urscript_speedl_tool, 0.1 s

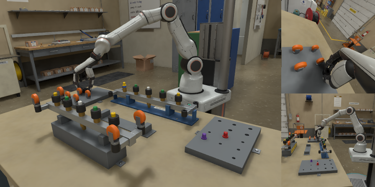R -349 357 1141, 0 100 0, -100 0 -1, 22, tips 21 46 176, 34 89 178, 9 89 177, -14 57 90, -30 56 82. Base. Camera 402, -2 33 94, 100 5 0

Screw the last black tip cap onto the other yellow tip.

speedl(in_tool([-0.001, 0.001, -0.044, 0.00, 0.00, 0.00]), a=5)
rq_move(242)
set_thumb([0.000, 0.000, 0.000])
set_index([0.000, 0.000, 0.000])
set_middle([0.000, -0.010, -0.001])
set_ring([0.001, -0.001, -0.015])
set_little([0.002, 0.001, -0.015])
set_base([0.000, 0.000, 0.00])
